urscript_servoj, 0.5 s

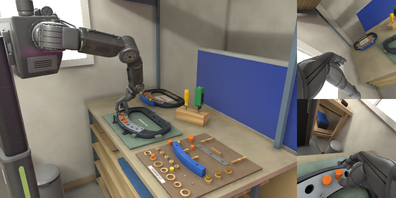R joints 81 12 -139 65 -17 39 72, 466 -46 82, -1 -4 -100, -39 92 -4, 33, tips 12 16 105, 20 62 105, 6 62 105, -8 34 55, -18 33 50. L joints -67 78 94 128 87 -81 27, 383 402 488, 0 0 -100, -100 0 0, 81, tips 13 10 103, 18 -89 104, 3 -90 105, -11 -90 102, -24 -88 86. Torso joints 890. Base. Camera -247 -1087 609, 62 71 -33, 74 -67 -2
servoj([1.4088, 0.2009, -2.4334, 1.1258, -0.2920, 0.6768, 1.2581]) # right
rq_move(150) # right
set_thumb([0.012, 0.016, 0.105]) # right
set_index([0.020, 0.062, 0.105]) # right
set_middle([0.006, 0.062, 0.105]) # right
set_ring([-0.008, 0.034, 0.055]) # right
set_little([-0.018, 0.033, 0.050]) # right
servoj([-1.1614, 1.3697, 1.6481, 2.2333, 1.5103, -1.4133, 0.4695]) # left
rq_move(0) # left
set_thumb([0.013, 0.010, 0.103]) # left
set_index([0.018, -0.089, 0.104]) # left
set_middle([0.003, -0.090, 0.105]) # left
set_ring([-0.011, -0.090, 0.102]) # left
set_little([-0.024, -0.088, 0.086]) # left
set_torso([0.890])
set_base([0.000, 0.000, 0.0000])

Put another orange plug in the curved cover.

servoj([1.4860, 0.2774, -2.4948, 1.4742, -0.3958, 0.1334, 1.3790]) # right
rq_move(149) # right
set_ring([-0.008, 0.034, 0.056]) # right
set_little([-0.017, 0.033, 0.049]) # right
servoj([-1.1629, 1.3674, 1.6460, 2.2348, 1.5086, -1.4101, 0.4690]) # left
set_torso([0.891])
set_base([0.000, 0.000, 0.0002])
